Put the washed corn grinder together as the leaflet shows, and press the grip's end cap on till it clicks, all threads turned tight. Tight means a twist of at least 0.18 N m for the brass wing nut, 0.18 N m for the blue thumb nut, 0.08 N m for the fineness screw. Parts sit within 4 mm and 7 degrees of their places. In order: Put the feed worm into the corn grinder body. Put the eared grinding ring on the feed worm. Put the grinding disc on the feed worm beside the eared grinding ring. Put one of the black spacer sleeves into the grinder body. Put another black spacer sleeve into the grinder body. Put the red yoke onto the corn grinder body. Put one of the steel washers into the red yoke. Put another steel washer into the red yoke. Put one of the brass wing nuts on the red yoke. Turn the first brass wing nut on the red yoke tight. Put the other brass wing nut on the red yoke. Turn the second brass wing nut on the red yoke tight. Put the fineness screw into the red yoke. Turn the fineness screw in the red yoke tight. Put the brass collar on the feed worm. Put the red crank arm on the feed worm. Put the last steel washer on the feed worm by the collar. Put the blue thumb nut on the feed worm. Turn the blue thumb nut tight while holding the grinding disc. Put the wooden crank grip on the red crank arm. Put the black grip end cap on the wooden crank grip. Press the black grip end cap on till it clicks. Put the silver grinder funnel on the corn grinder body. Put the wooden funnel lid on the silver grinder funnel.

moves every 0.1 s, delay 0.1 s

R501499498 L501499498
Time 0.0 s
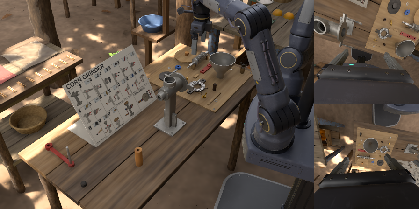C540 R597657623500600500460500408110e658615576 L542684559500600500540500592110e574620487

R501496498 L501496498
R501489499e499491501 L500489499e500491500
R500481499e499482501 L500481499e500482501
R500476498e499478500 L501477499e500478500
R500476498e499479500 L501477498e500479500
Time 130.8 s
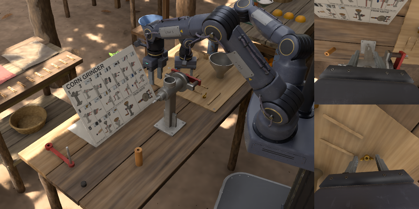C540 R534763611500600500400500506053e604672627 L496709533500600500561500579044e548620482

R501499499500500500460
R501499499500500500460
R500499499500500500460
hold
R501499499500500500460
R501499499500500500490
R501499499500500500490
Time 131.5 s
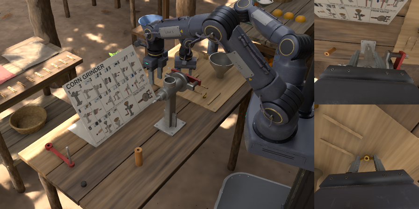C540 R534763611500600500400500506041e604672627 L496709533500600500561500579044e548620482

R500499499500500500490
hold
hold
R501499500
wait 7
R501486499
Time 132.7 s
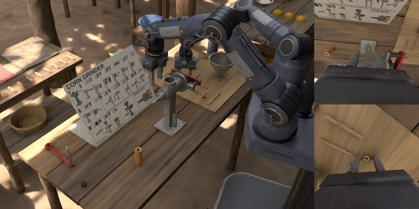C540 R534763611500600500400500506041e604672627 L496709533500600500561500579044e548620482

R502473499500500501500
R507465498497501503500
R514463497493502506500
R520463496486503510500
R522466493480505514500
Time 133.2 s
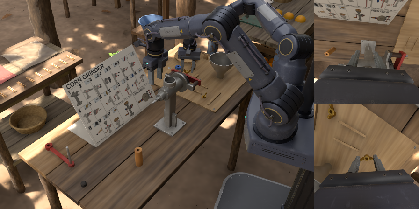C540 R537748610493600493401494508041e611664629 L496709533500600500561500579044e548620482

R515472490477506516500e556514516
R505476487475506516500
R497477485473506516500
R493477483473505516500
R490476481473505516500
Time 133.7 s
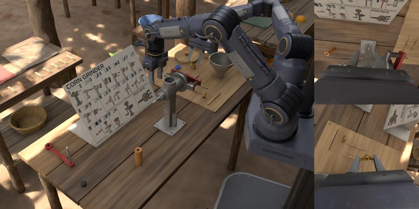C540 R541734604464581454407474526041e638671636 L496709533500600500561500579044e548620482

R488477479473505515500
R486477476474504514500
R484476471474503514500
R483475464473503515500
R484477458473502514500
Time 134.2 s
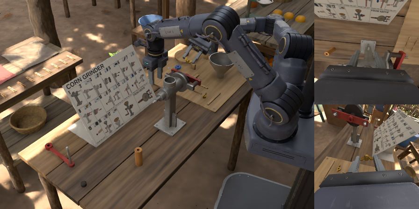C540 R534721592443538427418469547041e646696636 L496709533500600500561500579044e548620482

R484481450476501512500
R483485446481501509500
R484491454488500506500e480528486
R486496467494500503500
R492499484498500501500
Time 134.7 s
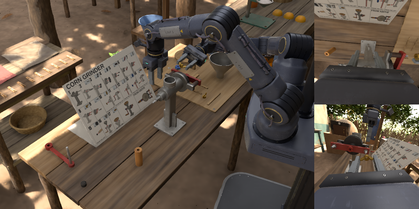C540 R525714568439501421424474559041e639720627 L496709533500600500561500579044e548620482

R498499494
hold
hold
R500500498
R498500497
R497500495
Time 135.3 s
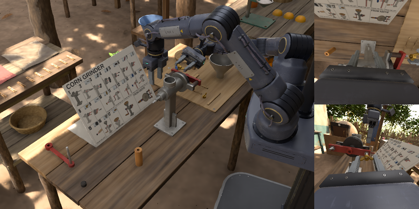C540 R524713565439500421424474559041e636722626 L496709533500600500561500579044e548620482

R496500493
R496499492
R496499492
hold
hold
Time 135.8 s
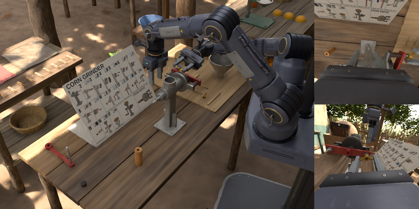C540 R521714562439500421424474559041e633722625 L496709533500600500561500579044e548620482

hold
R498499495
R495499492
hold
R499499497
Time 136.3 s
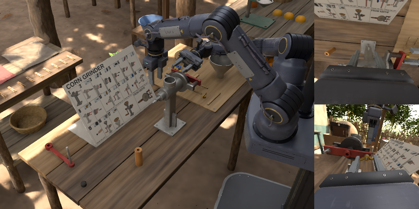C540 R520714560439500421424474559041e632722625 L496709533500600500561500579044e548620482

hold
hold
R499499498489500487500
R499499498479500474500e498494503
R499499498475501468500e498495502
R499499498476500470511
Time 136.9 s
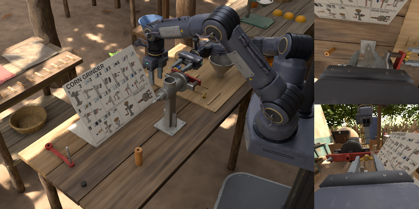C540 R520714560439500421421505561041e631721626 L496709533500600500561500579044e548620482

R499499498484500481500
Re499500500
R499499498499501498500
hold
hold
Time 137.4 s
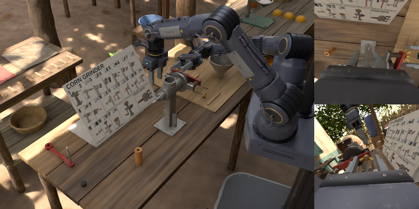C540 R519714560438499421426535558052e631719627 L496709533500600500561500579044e548620482

R502501499
R508507497
R512513494
R509510495
hold
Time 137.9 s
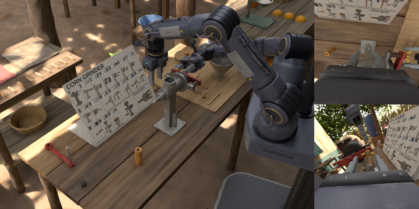C540 R522717559438499422426535558052e634721626 L496709533500600500561500579044e548620482

hold
R501499499
R503499498
R510497493
R518495488
R518489487
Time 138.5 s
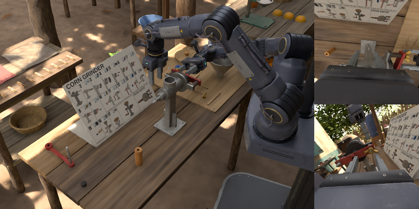C540 R525717557438499421426534558052e636722626 L496709533500600500561500579044e548620482

R514484489
R506480495e500490505
R500479499e496493503
R494481504e491495502
R489486508
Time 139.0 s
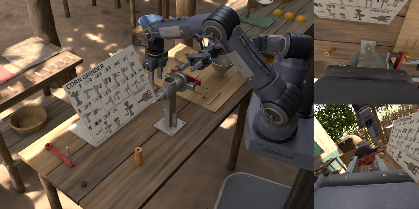C540 R529708554438500421426535558052e638718628 L496709533500600500561500579044e548620482

R485495511
R485504511
R488511509
R493518505
R501520499
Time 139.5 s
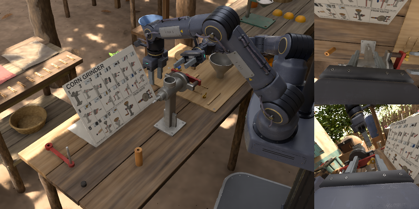C540 R522709559438499421426535558052e633719627 L496709533500600500561500579044e548620482

R508518493501500500500
R513511489
R516503486
R516494486
R513486488
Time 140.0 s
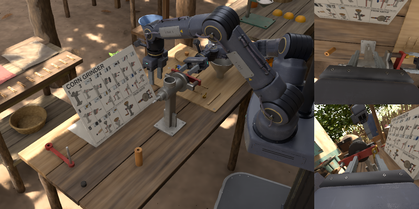C540 R527716556438500422426534558053e637724625 L496709533500600500561500579044e548620482

R508481493
R501479499
R493481505
R487487509
R485496511e488497500
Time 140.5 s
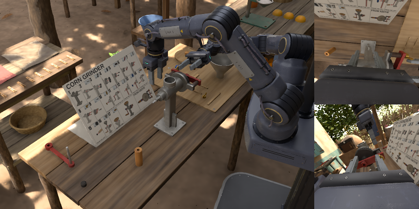C540 R527706555438500421426534558052e636717628 L496709533500600500561500579044e548620482

R485505511
R489513508
R494519505
R501520499
R508518493
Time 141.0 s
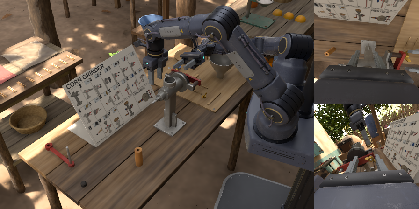C540 R522712559438500421426534558052e633720626 L496709533500600500561500579044e548620482

R514510488
R516502486
R515493487
R513485489
R507480494
